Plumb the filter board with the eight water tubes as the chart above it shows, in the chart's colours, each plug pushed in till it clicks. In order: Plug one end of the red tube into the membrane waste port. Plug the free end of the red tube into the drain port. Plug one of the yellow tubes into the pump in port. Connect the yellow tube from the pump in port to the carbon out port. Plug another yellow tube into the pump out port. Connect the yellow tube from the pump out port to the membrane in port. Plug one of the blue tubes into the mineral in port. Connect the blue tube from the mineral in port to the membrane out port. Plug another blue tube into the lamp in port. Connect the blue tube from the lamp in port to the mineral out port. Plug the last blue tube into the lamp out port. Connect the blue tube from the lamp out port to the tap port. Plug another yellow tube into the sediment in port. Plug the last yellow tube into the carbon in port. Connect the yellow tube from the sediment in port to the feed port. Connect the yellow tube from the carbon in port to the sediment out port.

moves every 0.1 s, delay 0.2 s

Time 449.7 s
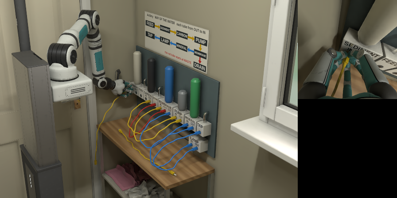C522 R476736871570545556530552420008t500487644i511497645m505509645r493510646l485496647e425609810

Rr524465460
R501499499t500516490i477507484m488481484r515477481l527508481
R503499501t500502499i497501499m499498499r501497499l503501499
R504500502t500499500i501500500m501500500r499500500l499500500
R503500501m501500500r499500500
R502499500t500499499m501500499r501500499
R500499499i501499500r501500499l501500499
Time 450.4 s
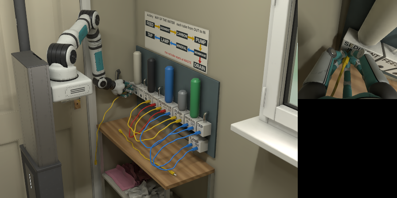C522 R476736871570545556530552420013t500485645i513497645m506511646r491512648l482495648e425609810

R498499498t500496500i504498500m502503499r499503499l498499499
R496499496t500492501i509496501m506508500r495507498l495497498
R493499495t500492502i510496502m507507502r494507499l495497499
R492499495t500496502i507497502m505505502r496504501l497498500
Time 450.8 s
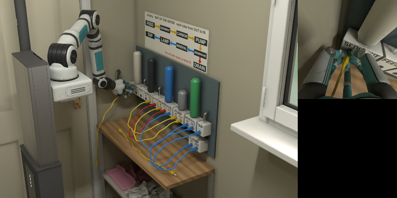C522 R476736871570545556530552420019t500481645i516495645m508513644r490515646l481494647e425609810

R494499496i502499501
hold
Rl501500500
hold
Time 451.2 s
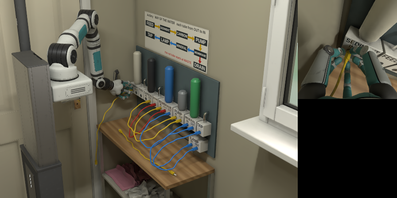C522 R473736869570545556530552420030t500477647i522493646m513518646r486519647l477493647e423609810

hold
hold
hold
hold
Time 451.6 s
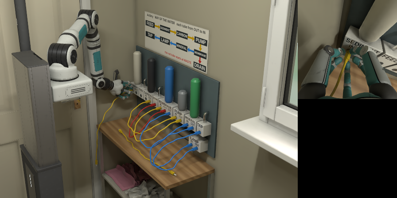C522 R473736869570545556530552420030t500477647i522493646m513518646r486519647l478493646e423609810

hold
R499499498t500504499i497501500m499498500r503496499l503501500
R499500498t500506499i496501500m498496500r504495499l504502500
Rt500505500i496501500l504502500
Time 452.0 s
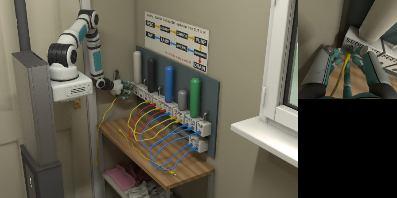C522 R473736869570545556530552420030t500477647i522493646m513518646r486519647l478493646e423609810

Rt500504500i495501500m497496500r503496500l505502500
Rt500504500i496502500m497496500r503497500l505501500
Rt500505500i495502500m497496500r503496500l505501500
Rt500499500i500501500m497496500r503496500l501500500
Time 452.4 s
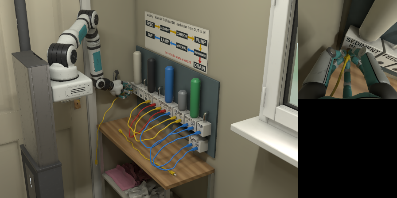C522 R473736869570545556530552420018t500483646i517494647m511514647r490514647l483495647e423609810

Ri500500499m497496500r500499500
R500499499t500507497i491503495m495494496r505493495l509503495
Rt500520489i474508483m485480483r515479482l526509482
Rt500530480i462512469m478470467r523469467l538513467
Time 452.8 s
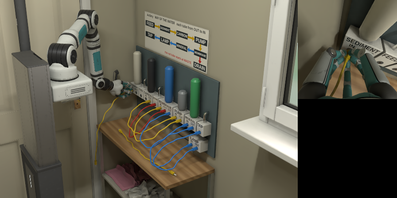C522 R473736869570545556530552420014t500483647i517495647m508511647r491512647l484495647e423609810

Rt500531476i459513462m476468461r524466461l541513461
Rm476468462r523466462l541511461
Rm476469463r521466463l541510462
hold
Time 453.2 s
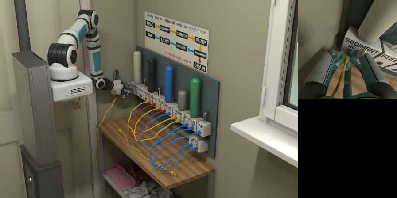C522 R474736869570545556530553420009t500487646i514495646m508509645r494511645l486497646e423609810

Rr521466464
hold
R500500499
R501500500
R502500501i461514462m475470464r520466464l541509462
R504500502
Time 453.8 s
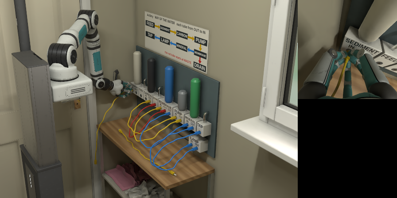C522 R474736869570544556530553420009t500487646i514495646m508508645r495511645l486497646e423609810

R506500503
R509500505
R512500507
R513501508i461513463m477469464r522467463l540511462
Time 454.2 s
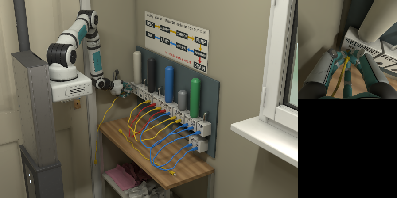C522 R474736869570545556530552420008t500487646i513496646m507509645r494511645l486497646e423609810

hold
R512501508
hold
Ri463513465l542507462
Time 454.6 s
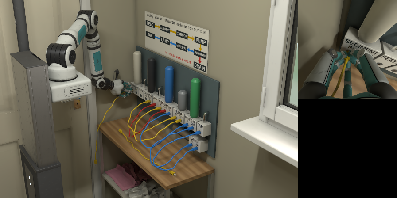C522 R474736870570545556530552420008t500487645i513496645m507509645r494511645l486499646e424609810

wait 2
R512501508
R514501509
R514501510
R514501509
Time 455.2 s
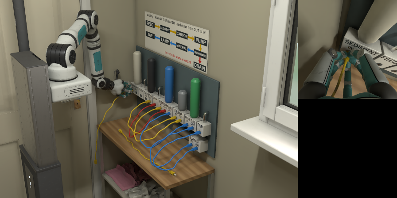C522 R474735870570544556530552420008t500487645i512496644m506509644r494511645l485500646e424610810

hold
hold
R510502508
R507503507
R506503506
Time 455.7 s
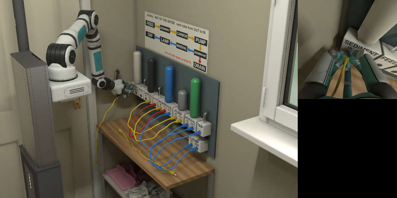C522 R475735870570545556531552420007t500487645i511496644m506509644r494511645l485500646e425610810

R506504507
R507504507
R509504508
R510504508
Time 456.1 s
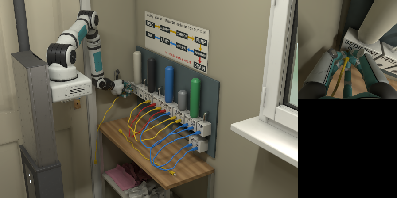C522 R475736870571544556530553420007t500487645i512496644m506508644r494511645l485500646e424610810

R511504509
R511504510
R512504510
hold
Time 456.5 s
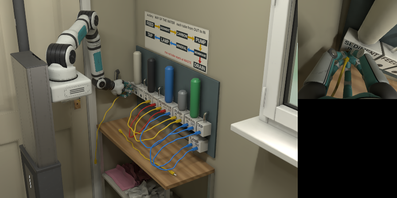C522 R475736870571544556530552420007t500487645i512496644m506509644r494511645l485500646e424610810

hold
R505501504t500516490i479507485m487482485r513480484l525504484
R500499499t500499500i499500500m500499500r500499500l501500500
R498498497i501500500m500501500r500501500l499500500
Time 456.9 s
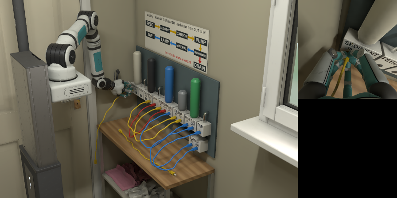C522 R475736870571544556530552420007t500487645i512496644m506509644r494511645l485500646e425611810

R496496495
R493493492t500500499i501500499m500500499r500500499
R489490489m500500499l501500499
R486482485497499500500t500495500i505498501m503504500r498502499l497498499
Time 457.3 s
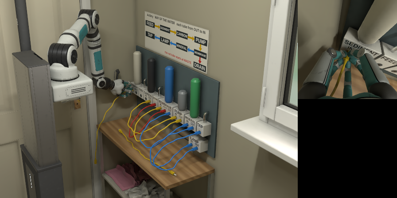C522 R474735870570545556530552420012t500485646i513495645m507510645r493514647l481500648e424608810

R486475482493497499500t500491501i510497501m506509501r494507500l494494498
R484464477484491497500t500488502i512496502m508511502r492509501l494492497
R484457472476486495500t500492501i509498502m507509502l495493499
R485455466473483495500l497496500
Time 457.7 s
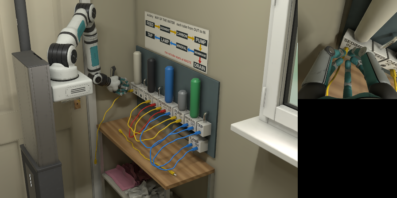C522 R468727863568549555533546418023t500479646i519493645m510515645r490517646l477496646e421600807

R486461461472481496500t500498500i503500501m502503501r498502500
R490477455471481497500l500500501
R494496452471482499500
R498519458472482502500r499500500
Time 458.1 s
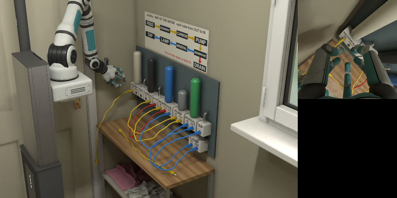C522 R461710848558565548557509419038t500472646i526492647m516522646r485522647l473491646e417575791

R501537468472481504500
R503549478474479506500
R503552485477478508500
R503550488480478509500
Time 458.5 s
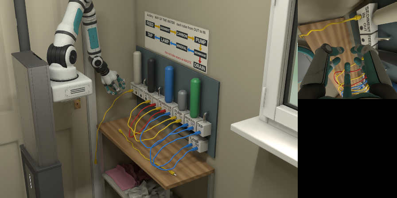C522 R460721832545584532578482440039t500472646i526492647m516522647r484522647l473491647e421570784

R503546491484479509500
R503541493488481509500
R502536494491483509500
R501527495495487507500
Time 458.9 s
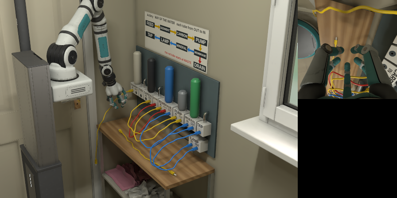C522 R461745827523596517595482477039t500472646i526492647m516522647r484522647l473491647e435586794

R501518497498492505500
R500513498499494503500
R500512497498494503500
R501513497498494503500
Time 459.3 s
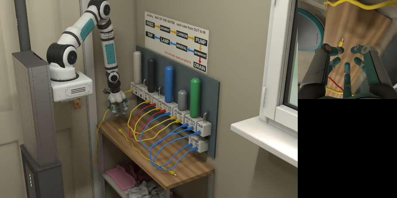C522 R461754827513598514599488491039t500472646i526492647m516522647r484522647l473491647e440593796

R501515497498493504500
R501519497499491505500
R500521497500489506500
R500522498501489506500
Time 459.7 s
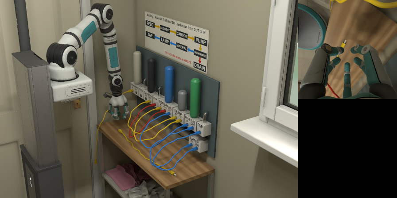C522 R461761826506599512600494502039t500472646i526492647m516522647r484522647l473491647e444599797

R501521498501490506500
R501519498501491505500
R500515498500493503500
R500511498500496501500
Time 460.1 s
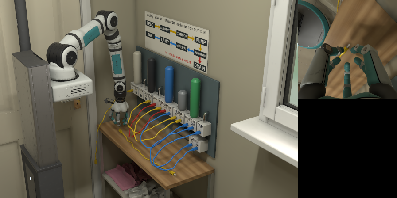C522 R462771825495599512598503518039t500472646i526492647m516522647r484522647l473491647e451610798

R499506499
R500502499
R500501498
hold
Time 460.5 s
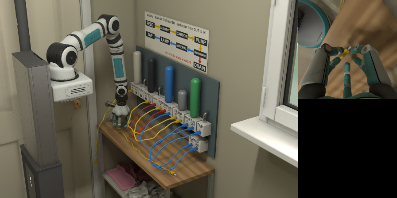C522 R462775825493599511598504522039t500472646i526492647m516522647r484522647l473491647e452614798

hold
R499500498
R499507495501505501500
R499513492501509501500
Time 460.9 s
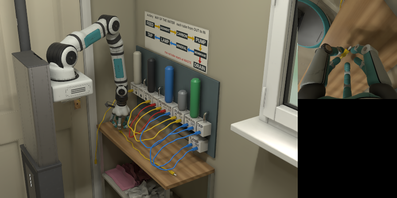C522 R462775825493599512598504522039t500472646i526492647m516522647r484522647l473491647e452614798

R499514493500507500500
R499511497
R499508499
R500506499
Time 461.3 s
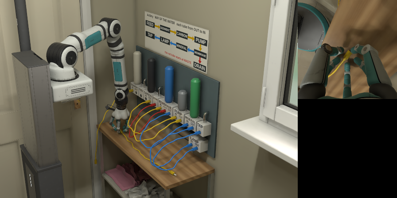C522 R461781823493599512599505513039t500472646i526492647m516522647r484522647l473491647e453618798

hold
R500502498
hold
hold
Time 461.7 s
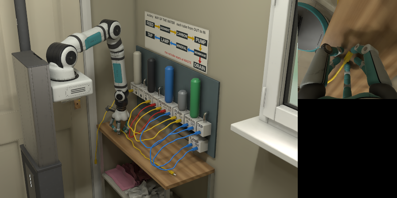C522 R461782824494599513599505513039t500472646i527492647m516522647r484522646l474491647e453620799

Ri499500500r500501500l500501500
Rt500502500i498500500m499498500r501499500l502501500
Rt500505500i495501500m497496500r503497500l504502500
Rm497496500l504502500
Rt500505500m497496500r503497500l504502500
Rt500505500i495502500m497495500r502496500l505502500
Rr502496500l505501500
